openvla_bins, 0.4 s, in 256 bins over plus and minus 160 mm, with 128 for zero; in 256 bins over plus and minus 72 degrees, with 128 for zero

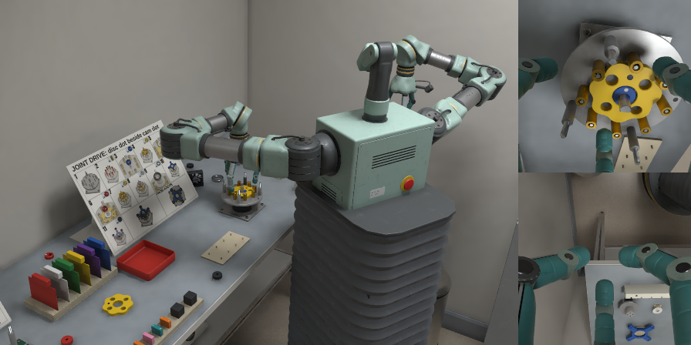R 499 -205 1971, -1 88 47, -87 22 -44, 30, tips 0 -23 147, 20 11 146, -20 12 146. L -69 28 1882, -1 88 47, 99 -5 12, 91, tips 0 54 147, 46 -26 147, -47 -28 147. Base. Camera 1004, 1 -88 -47

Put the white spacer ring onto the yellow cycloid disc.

128 128 128 128 128 128 54 128 128 128 128 128 128 128 128 128 146 93 141 128 128 128 152 128 125 128 127 129 128 130 130 128 128 128 128
